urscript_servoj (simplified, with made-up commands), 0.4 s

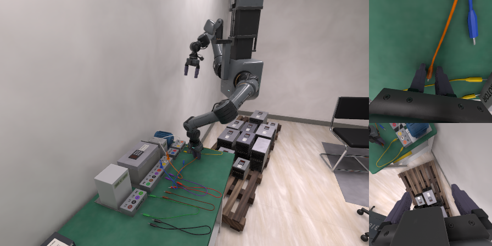R joints -1 141 47 138 -53 48 146, 312 -185 482, 18 5 -98, 61 -79 7, 94. L joints 79 50 -116 107 -57 -4 6, 357 240 15, -15 -14 -98, 67 -74 0, 25. Torso joints 511. Base. Camera 605 1297 817, -14 -88 -45, -99 17 -2
right: servoj([-0.0106, 2.4608, 0.8140, 2.4125, -0.9267, 0.8437, 2.5404])
right: rq_move(0)
left: servoj([1.3846, 0.8650, -2.0298, 1.8653, -0.9947, -0.0732, 0.1050])
left: rq_move(188)
set_torso([0.511])
set_base([0.000, 0.000, 0.0000])

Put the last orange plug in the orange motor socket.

left: rq_move(255)
